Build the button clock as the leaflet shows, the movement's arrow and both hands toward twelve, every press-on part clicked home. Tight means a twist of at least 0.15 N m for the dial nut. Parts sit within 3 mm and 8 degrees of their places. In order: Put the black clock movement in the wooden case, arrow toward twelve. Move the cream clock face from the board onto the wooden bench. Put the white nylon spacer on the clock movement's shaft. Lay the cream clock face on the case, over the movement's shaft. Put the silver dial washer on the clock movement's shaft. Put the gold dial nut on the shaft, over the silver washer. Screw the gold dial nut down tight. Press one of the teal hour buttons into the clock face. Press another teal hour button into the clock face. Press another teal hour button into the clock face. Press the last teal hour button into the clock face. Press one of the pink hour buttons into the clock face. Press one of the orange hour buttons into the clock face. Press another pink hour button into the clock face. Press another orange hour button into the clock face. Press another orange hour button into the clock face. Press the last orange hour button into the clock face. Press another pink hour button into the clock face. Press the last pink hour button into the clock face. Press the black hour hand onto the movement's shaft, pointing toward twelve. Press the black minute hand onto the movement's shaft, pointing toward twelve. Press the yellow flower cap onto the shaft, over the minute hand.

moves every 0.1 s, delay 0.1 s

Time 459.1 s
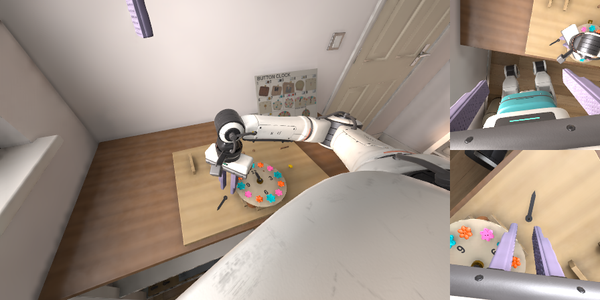C543 R501619319501600500413501550027e575563330 L465507287500600500579500561128e438471224

R497508499
hold
hold
hold
R500506500
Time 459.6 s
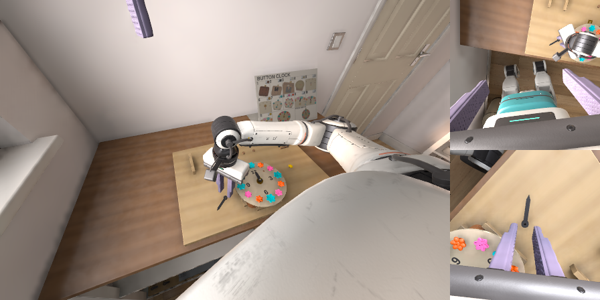C543 R500622319500600500415500553027e573565330 L465507287500600500579500561128e438471224

R500513500500499500500
R500517500
R499519499500499500500
R499514500
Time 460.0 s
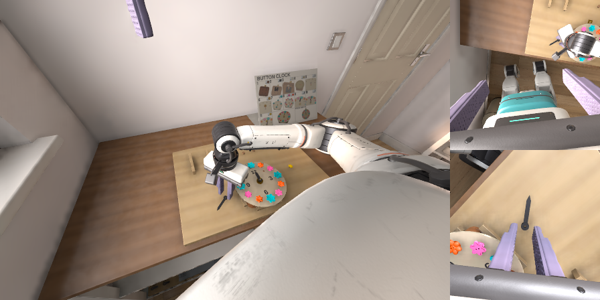C543 R500627319500600500415500552027e574567329 L465507287500600500579500561128e438471224

R500508501
R501504500
hold
R500500500
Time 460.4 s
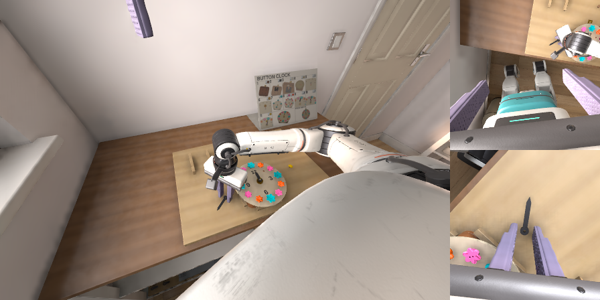C543 R500632319500600500414500552027e574568329 L465507287500600500579500561128e438471224

R500500500500500500473
hold
hold
hold
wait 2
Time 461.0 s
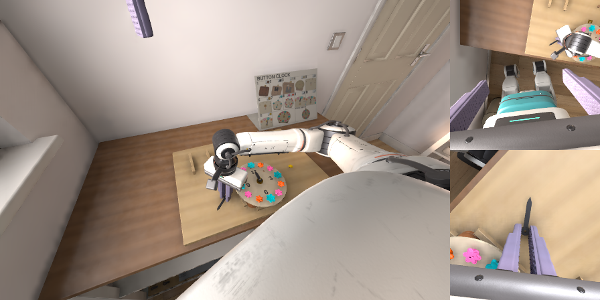C543 R500632319500600500414500552014e574568329 L465507287500600500579500561128e438471224

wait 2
R500492500
R500482500
R500473500
R501468500500502500500
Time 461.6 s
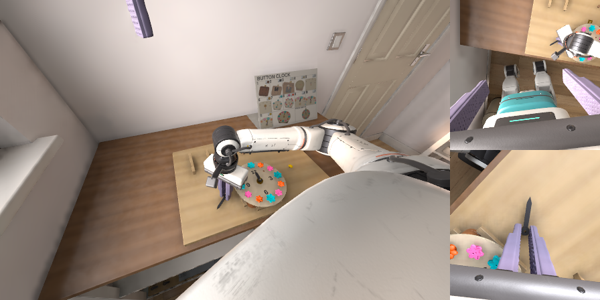C543 R500628319500600500414500552014e574567329 L465507287500600500579500561128e438471224

R506472502500512500500
R512480505500524500500
R518487507500535500500
R522491508499542500500
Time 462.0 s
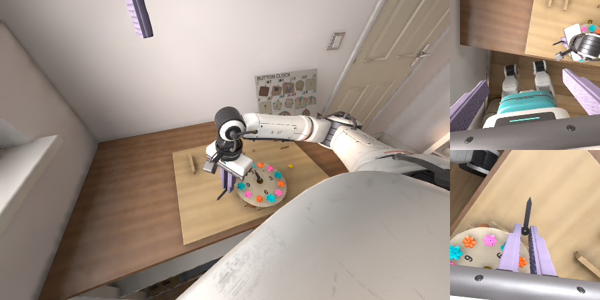C543 R503616320500600500426499567014e576563330 L465507287500600500579500561128e438471224

R523493508499545500500
R522495508500546500500
R522497509500545499500
R523498508500545499500
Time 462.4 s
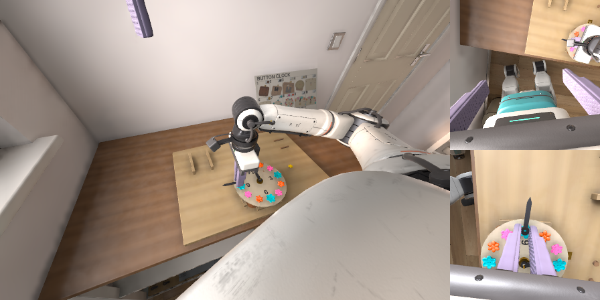C543 R512612324499600500485500599014e587558327 L465507287500600500579500561128e438471224

R523499508500545500500
R523500509500545500500
R523500509500545500500
R522501509500544500500
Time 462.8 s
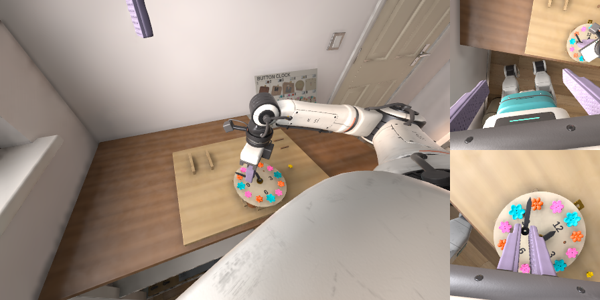C543 R523612328500600500552500585014e597552322 L465507287500600500579500561128e438472224

R520503507500540500500
R516504506500533499500
R510505504500520499500
R504507502500508500500
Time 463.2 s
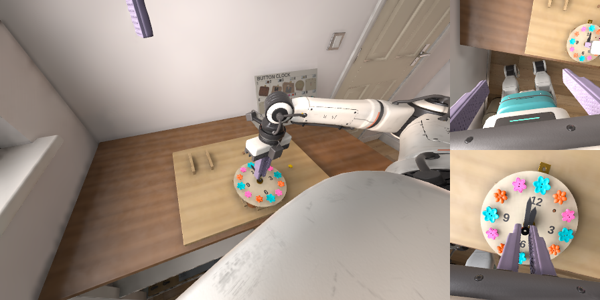C543 R531613331500600500592500540014e605545316 L465507287500600500579500561128e438471224

R501505501
hold
R500500499500500500500
hold
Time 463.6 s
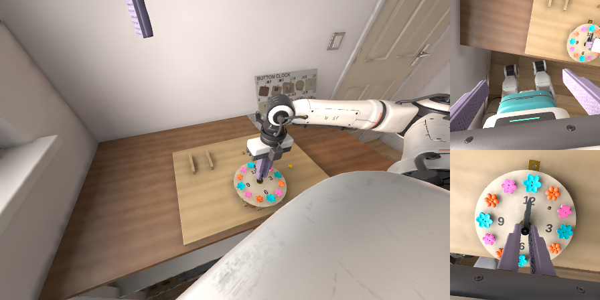C543 R532615332500600500594500533014e606544316 L465507287500600500579500561128e438471224

hold
R501502500
R501504500
R501505500
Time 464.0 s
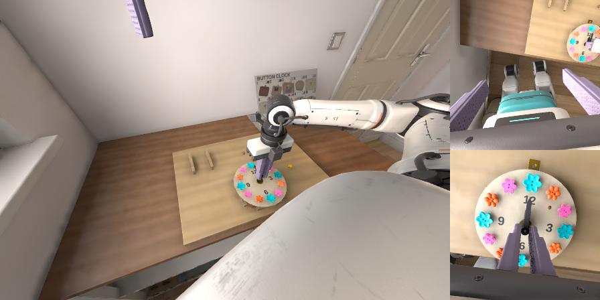C543 R533615331500600500594500533014e606544316 L465507287500600500579500561128e438471224

R500505500
R500505500
R500504500
R500502500
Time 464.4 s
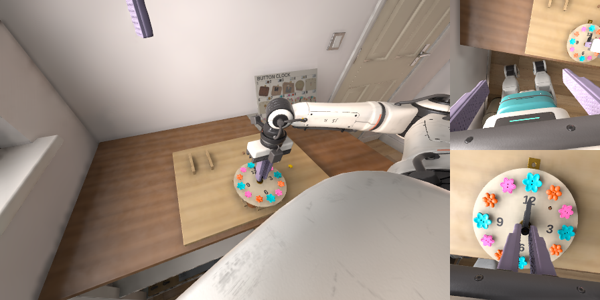C543 R533617331500600500594500533014e606545315 L465507287500600500579500561128e438471224

hold
hold
R500504500
R500507500
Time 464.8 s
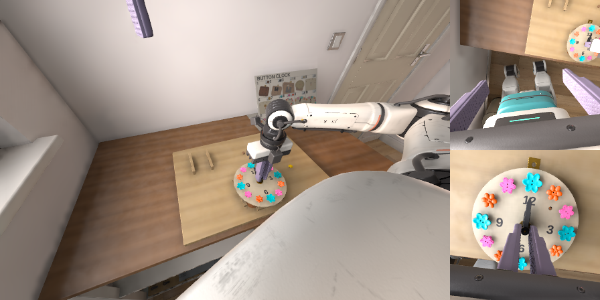C543 R533618331500600500594500533014e606545316 L465507287500600500579500561128e438471224

R500507500
R500506500
R500507500
hold
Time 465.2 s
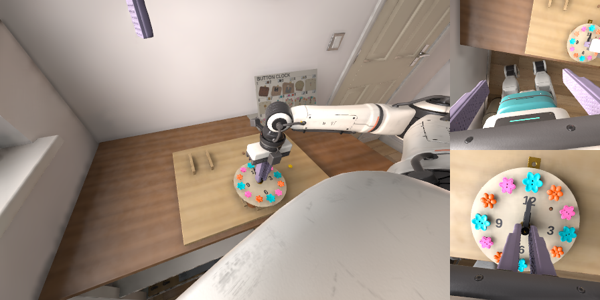C543 R533619332500600500594500533014e606545316 L465507287500600500579500561128e438472225

hold
R500505500
R500503500
R500500500
R500498500
R500497500
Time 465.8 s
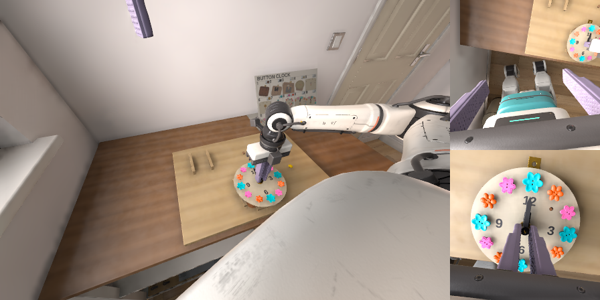C543 R533619331500600500594500533014e606545316 L465507287500600500579500561128e438472224

R500496501
hold
R500498500
hold
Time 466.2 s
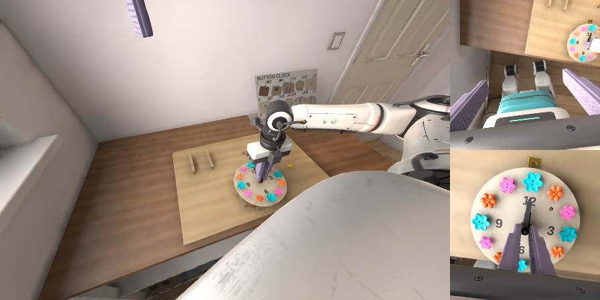C543 R533619331500600500594500533014e606545315 L465507287500600500579500561128e438471224

hold
R500500500
R499502499500500500510
R499501499500500500509
hold
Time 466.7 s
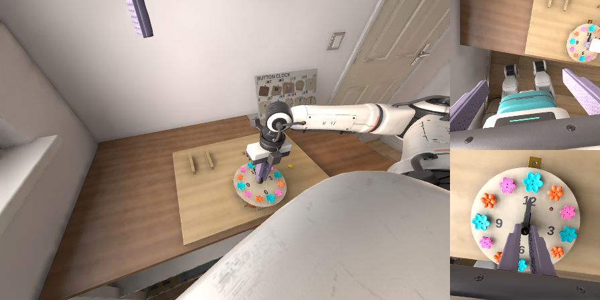C543 R533619331500600500594500533014e606545316 L465507287500600500579500561128e438471224

hold
hold
hold
R501500500
R501494500
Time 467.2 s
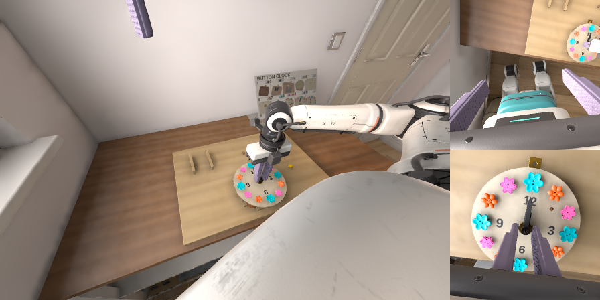C543 R532619331500600500594500533023e606545316 L465507287500600500579500561128e438471224

R502488501
R510486507500498500500
R521488514500495500506
R531492520500494500500
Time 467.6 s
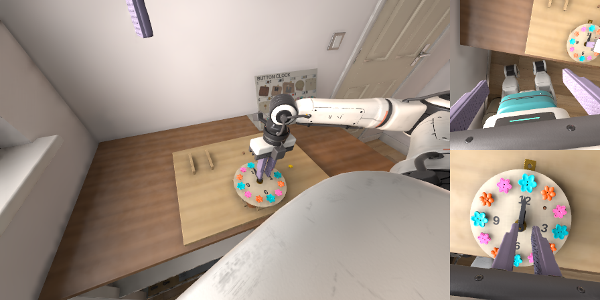C543 R536614333500600500593500535023e607542314 L465507287500600500579500561128e438471224

R537497524500492500500
R539501525500491500500e514479480
R540504525500492500500e510484483
R539507526500492500500
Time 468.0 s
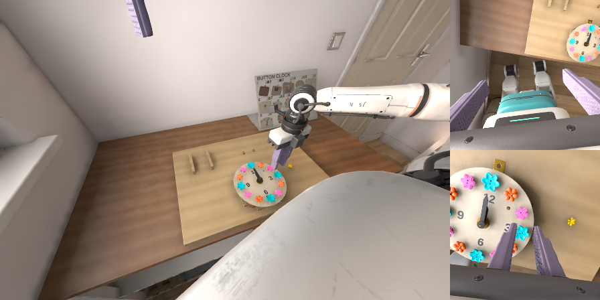C543 R552613344500600500588500547029e614531306 L465507287500600500579500561128e438471224

R539510525500492499500
R536512522501492499500
R531514519501493500500
R519514512500496500500
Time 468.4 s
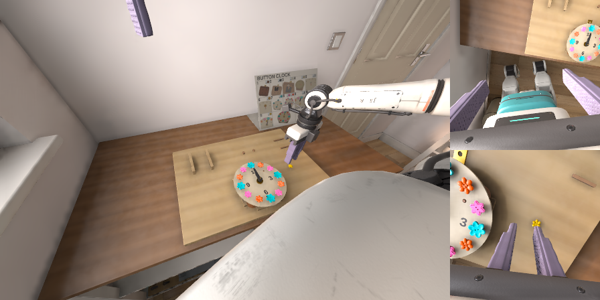C543 R569618355500600500582500557029e616526302 L465507287500600500579500561128e438471224

R509512506
R502507502
hold
hold
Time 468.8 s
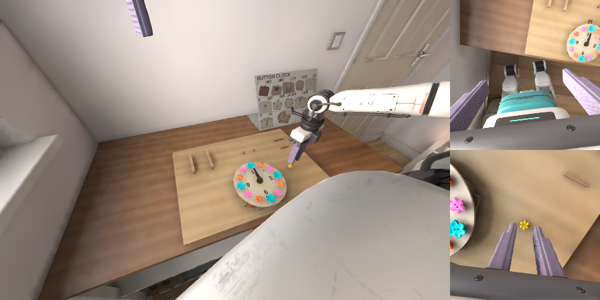C543 R572622357500600499581500559029e616527303 L465507287500600500579500561128e438471224

R500506500
R500513500
R500517500
R500518500
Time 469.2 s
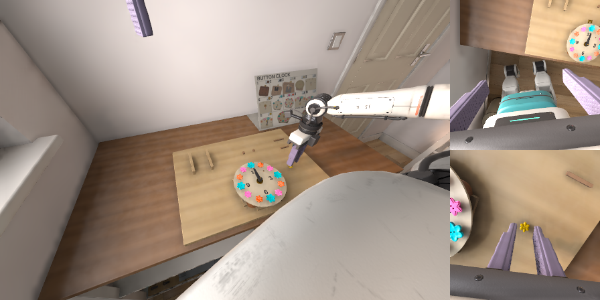C543 R572626357500600500581500559029e615528303 L465507287500600500579500561128e438471224

R500513500
R500507500
R500503500
R500502500
